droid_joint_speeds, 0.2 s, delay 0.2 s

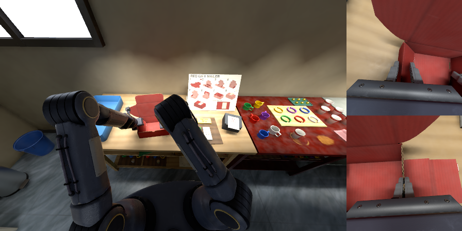R joints -44 67 -36 97 4 3 23, 572 -48 29, 52 -2 -86, 1 -100 3, 3. L joints -15 48 -19 102 44 2 -40, 584 155 67, 51 -14 -85, 1 -99 17, 27. Torso joints 511. Base. Head -9 49. Camera 48 -11 742, 65 -10 -75, -15 -99 0

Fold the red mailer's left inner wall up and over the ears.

[0.00, 0.00, 0.00, 0.00, 0.00, 0.00, 0.00, 1.00, 0.04, 0.15, 0.00, -0.03, -0.02, -0.17, 0.00, 0.90, -0.001, 0.000, 0.000, 0.00, 0.00, 0.00]
